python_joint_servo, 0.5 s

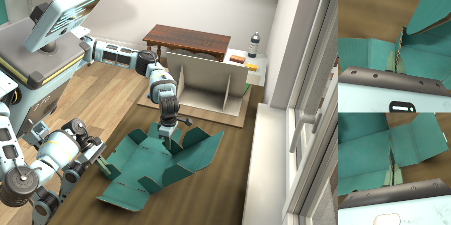R joints 92 38 -92 136 18 -97 94, 444 -123 53, 67 0 -74, 0 -100 0, 2. L joints 111 23 -91 78 79 -81 56, 601 122 49, 7 0 -100, 1 -100 0, 2. Torso joints 354. Base. Camera 951 -975 1002, -26 79 -56, 93 35 7
right.servo_j([1.602, 0.660, -1.605, 2.368, 0.308, -1.689, 1.639])
right.gripper.move(0.002)
left.servo_j([1.944, 0.404, -1.582, 1.355, 1.380, -1.421, 0.972])
left.gripper.move(0.002)
torso.move(0.354)
base.move(0.000, 0.000, 0.000)

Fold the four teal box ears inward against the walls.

right.servo_j([1.669, 0.644, -1.410, 2.201, 0.869, -1.652, 1.469])
right.gripper.move(0.000)
left.servo_j([1.951, 0.501, -1.649, 1.630, 1.177, -1.326, 1.200])
left.gripper.move(0.000)
torso.move(0.353)
